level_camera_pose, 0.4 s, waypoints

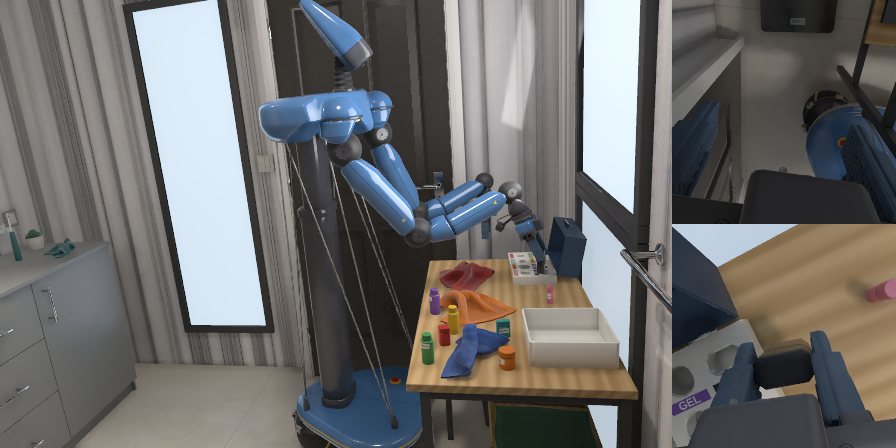R 601 594 1648, 37 91 -21, -49 0 -87, 40. L 575 677 2221, 0 100 0, -32 0 -95, 94. Base. Camera 712, -3 25 97, 99 11 0
R650648662537591479451500413040 L644669805500600500468500405094 B500500500

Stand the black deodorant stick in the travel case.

R657651674540591488472500404037 B500499500
